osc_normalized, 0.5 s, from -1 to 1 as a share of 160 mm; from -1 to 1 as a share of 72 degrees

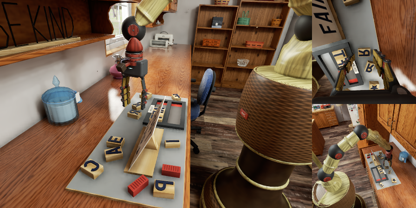R 695 15 75, 0 0 -100, 89 -45 0, 64. Camera 656 652 396, -7 -89 -45, -100 6 4

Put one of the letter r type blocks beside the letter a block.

[0.006, -0.002, -0.149, 0.000, 0.000, 0.000, 0.03]
